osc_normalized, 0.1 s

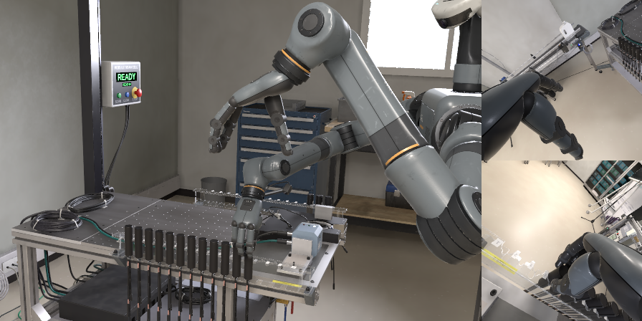R 539 -7 55, 0 0 -100, 13 99 0, 21, tips 17 27 124, 25 64 125, 6 64 125, -13 40 66. L 461 393 414, 0 0 -100, -100 0 0, 96, tips 17 13 122, 29 -106 123, 6 -107 125, -18 -107 121. Base. Camera 299 1212 570, 21 -95 -21, -97 -22 3

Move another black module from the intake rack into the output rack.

[0.002, 0.018, 0.009, 0.000, 0.000, 0.000, 0.90, 0.008, 0.050, -0.019, -0.004, -0.023, -0.011, 0.000, -0.018, -0.012, 0.000, 0.000, 0.000, 0.000, 0.000, 0.000, 0.000, 0.000, 0.000, -1.00, 0.000, 0.000, 0.000, 0.000, 0.000, 0.000, 0.000, 0.000, 0.000, 0.000, 0.000, 0.000, 0.000, 0.000, 0.000]
